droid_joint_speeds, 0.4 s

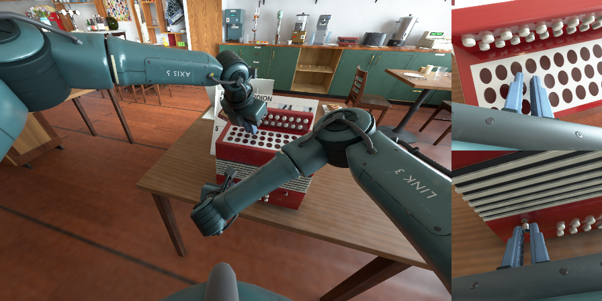R joints 92 1 -124 105 -145 97 135, 483 -20 83, 83 -25 -51, -29 -96 -1, 11. L joints 114 6 -110 77 -76 53 27, 558 -85 255, 37 -33 -87, -67 -74 -1, 12. Torso joints 339. Base. Head -1 38. Camera 115 -1 520, 79 -1 -62, -2 -100 0

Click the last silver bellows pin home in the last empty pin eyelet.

[0.01, 0.03, 0.00, -0.05, -0.01, -0.06, -0.04, 1.00, -0.06, -0.01, -0.04, 0.01, -0.05, -0.06, 0.03, 0.89, -0.001, 0.000, 0.000, 0.000, 0.00, 0.00]
